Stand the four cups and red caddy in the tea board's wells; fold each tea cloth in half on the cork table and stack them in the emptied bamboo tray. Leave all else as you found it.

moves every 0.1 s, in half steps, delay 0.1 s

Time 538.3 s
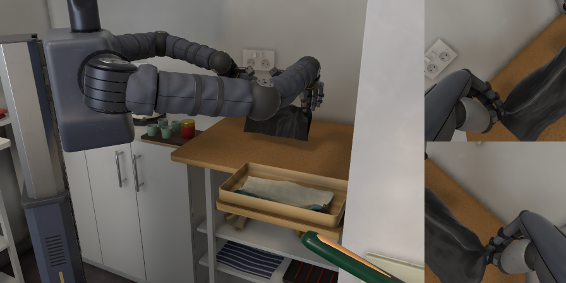C522 R576601579509596527530471591000t514540625i522553626m504553626r488547622l472549609e525565477 L533601603519596522437529428000t516456623i521443625m504446625r487449621l472447609e449552631

R512504535518502493500 L510504535515498487500
R511504529516502493500 L508502530511498489500
R509502520512500495500 L507502522508498492500
R505502512508500496500 L503502514506500494500e498494502
R502500506 L502502506e498494502
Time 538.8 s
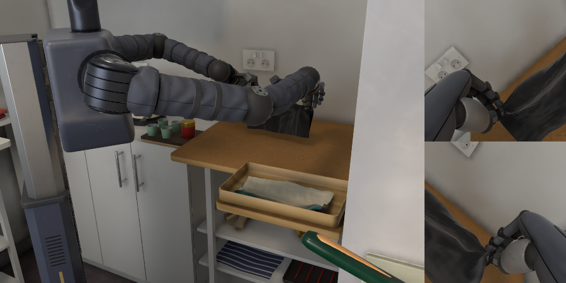C522 R579602588514590540529457586000t514540625i522553626m504553626r488547622l472549609e522569482 L535602612528590532441543431000t516456623i521443625m504446625r487449621l472447609e447553632

L500498502
R500498500
hold
hold
hold
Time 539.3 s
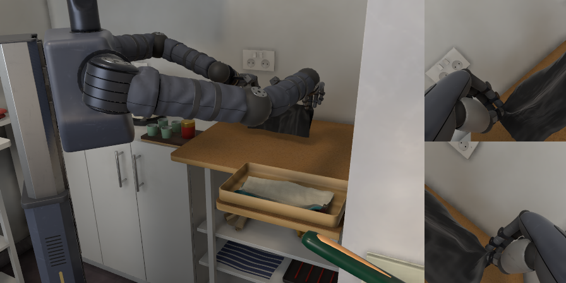C522 R579602588514590541529456585000t514540625i522553626m504553626r488547622l472549609e522569483 L535602612529590533441544432000t516456623i521443625m504446625r487449621l472447609e447553632

hold
hold
hold
hold
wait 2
R500504498 L498504498
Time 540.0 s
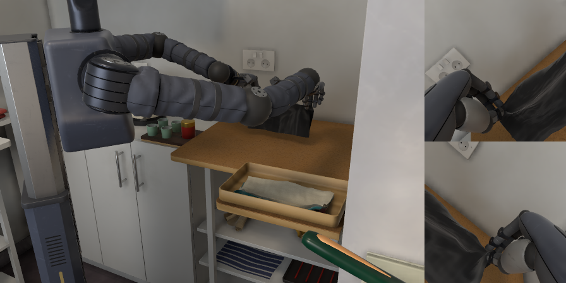C522 R579602588514590541529456585000t514540625i522553626m504553626r488547622l472549609e522569483 L535602612529590533441544432000t516456623i521443625m504446625r487449621l472447609e447553632

R498510496 L498510496
R496518492 L496518492
R495522488500498500500 L495524490
R493526480500498502500 L491526482
R489524475 L489524473498502502500
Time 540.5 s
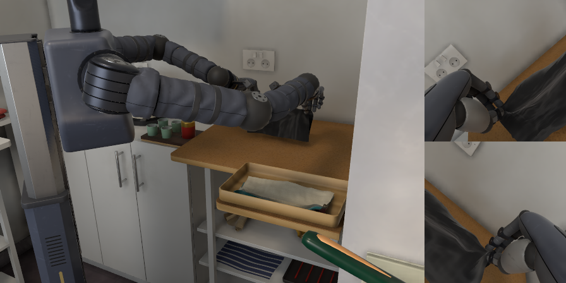C522 R578607586514590541528457586000t514540625i522553626m504553626r488547622l472549609e522573479 L534607610529590533441544432000t516456623i521443625m504446625r487449621l472447609e448556631

R486518469496500502500 L486518467
R484514465494500502500 L484514465498500504500
R484512465496500502500e510498454 L484512465496500504500
R484512465496500502500 L484512467496500504500
R484510465494500502500 L484512465496500504500e515506489
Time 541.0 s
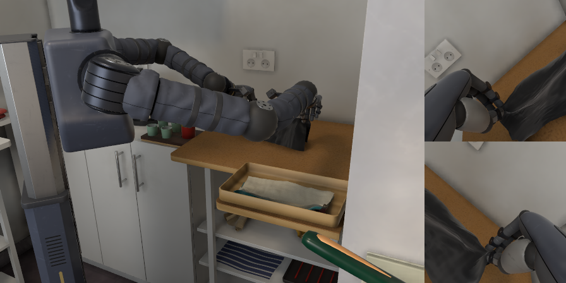C522 R574611577513592538529460587000t514540625i522553626m504553626r488547622l472549609e524574468 L530611601526592530439540431000t516456623i521443625m504446625r487449621l472447609e451559629

R484512465494500502500 L484510465496500504500e514500491
R484512465494500502500 L484510467496500504500
R484510465494498504500 L484510465496500506500
R484510467494498504500 L484510465496500506500
R482510467494500502500 L484510467496500504500
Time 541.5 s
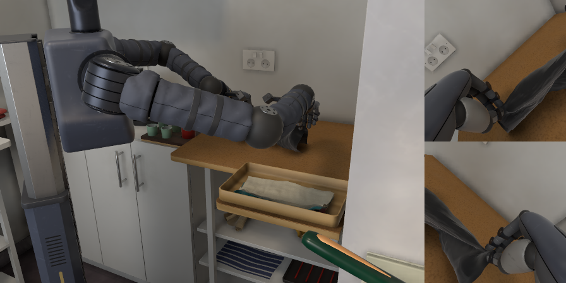C522 R570614567511594533529466589000t514540625i522553626m504553626r488547622l472549609e525574458 L526614591522594526438534430000t516456623i521443625m504446625r487449621l472447609e455561626

R484512465494500502500 L484512467494500504500
R484512467494500504500 L484514465494500504500
R484516469494500504500 L486516467496500504500
R486518469494500502500 L486518469496500506500
R486520469494500502500 L486520469494500506500
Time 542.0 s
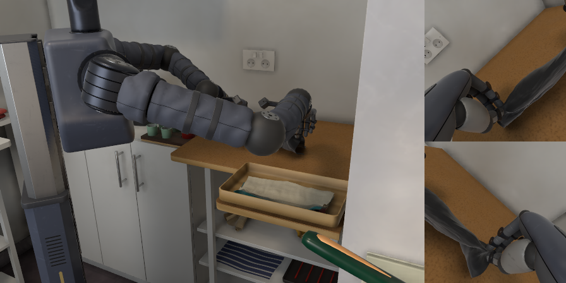C522 R565618558509596527530471591000t514540625i522553626m504553626r488547622l472549609e524575449 L521619582519596522437529428000t516456623i521443625m504446625r487449621l472447609e458565623

R486520469494500502500 L486520469494500504500
R486520469494500504500 L486520469496500506500e515510483
R485522471492500504500 L486520469496500506500
R487524471492500502500 L487522471494500504500
R485524473494498502500 L487526473494500504500
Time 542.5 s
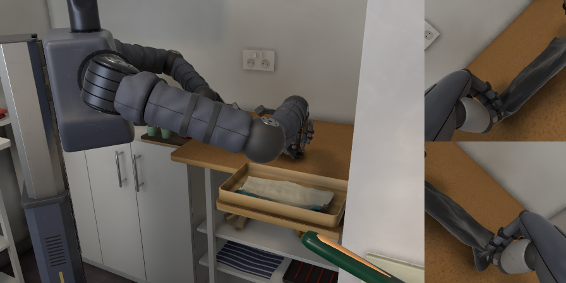C522 R561625550507598521531478593000t514540625i522553626m504553627r488547622l472549609e523576443 L518624573515598517436522427000t516456623i521443625m504446625r487449621l472447609e461569619

R487526473494500504500 L487526475496500506500
R487526475494500504500 L487526475496500506500
R487522477 L487524477
R489518479498500500500 L489518479
R491514484498500500500 L491512484
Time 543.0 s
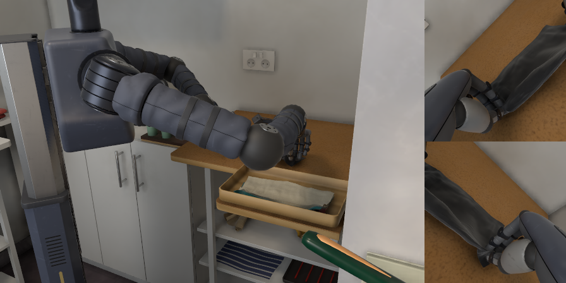C522 R558631543505598517531482593000t514540625i522553626m504553627r488547622l472549609e522578438 L514631567511598514435518426000t516456623i521443625m504446625r487449621l472447609e462574615

R495508488 L495508490
L496504496
hold
L500500500
hold
R500500500
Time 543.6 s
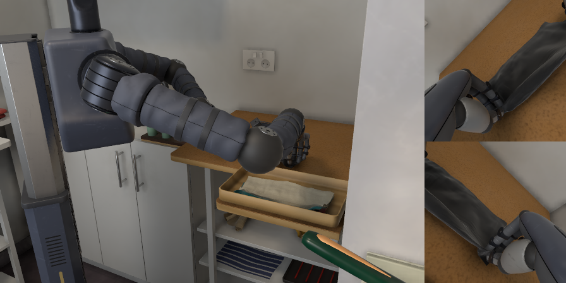C522 R557632541505599516531483594000t514540625i522553626m504553627r488547622l472549609e521578437 L514632565511598514435518426000t516456623i521443625m504446625r487449621l472447609e463575614

hold
R498500500502500500500
R498500498504500498500 L498498498
R498498494506500498500 L496498496502500498500
R496498492508500496500 L496498494502500496500
R495498490510500497500 L496498492504500496500e508498492
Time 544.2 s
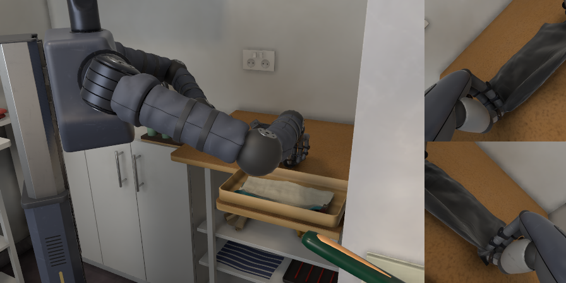C522 R557632541507598521531478593000t514540625i522553626m504553627r488547622l472549609e520579434 L513632565513598514435519426000t516456623i521443625m504446625r487449621l472447609e463576613

R495498490514500495500 L494496492504498494500e511498489
R495498488516500495500 L495496490506498494500
R495498488516500495500 L495498488506500494500
R495498488514500497500 L495498490506500496500
R495498490512500497500 L495498490504500496500
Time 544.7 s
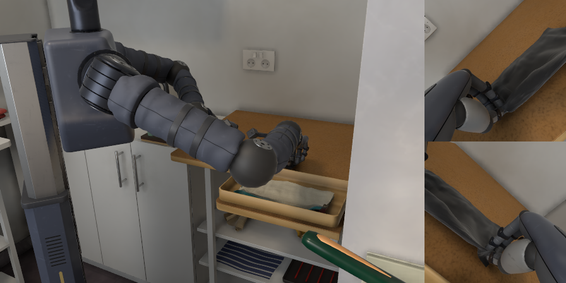C522 R556631538511594534529465589000t514540625i522553626m504553626r488547622l472549609e516581427 L512631562517597520437526427000t516456623i521443625m504446625r487449621l472447609e466576610

R494500492510500497500 L494498492504500496500
R496500494506500496500 L496500494
R498500498504500498500
L498500500
L498500500
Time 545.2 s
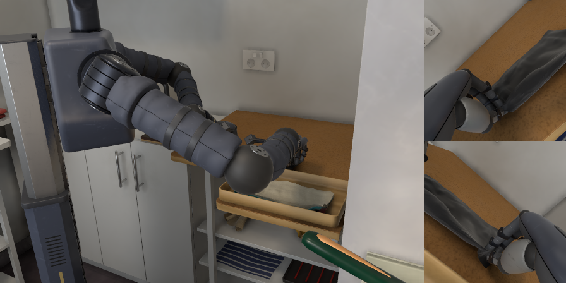C522 R555631537513591539529459587000t514540625i522553626m504553626r488547622l472549609e515582424 L511631561519596522437529428000t516456623i521443625m504446625r487449621l472447609e467577608

hold
hold
R498494500498500502500 L500494500
R498490500496500502500 L498488500
R498482500494500502500 L498480500e510474503
R498476500492500502500 L498474500e518458501
